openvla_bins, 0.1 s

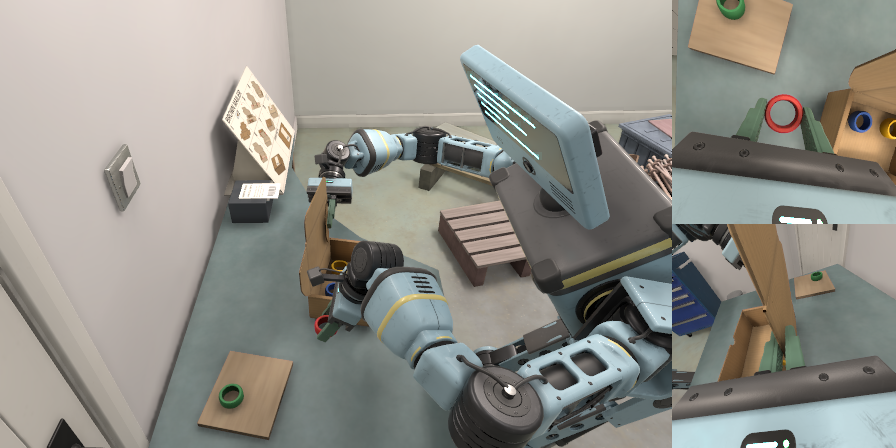R -24 -4 1149, -10 84 -54, -99 -4 12, 6. L -19 202 945, -44 66 61, 14 -62 77, 46. Base. Camera 864, -2 -78 -63

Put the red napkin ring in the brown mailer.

128 128 128 128 128 128 10 136 118 140 128 128 128 86 128 128 128
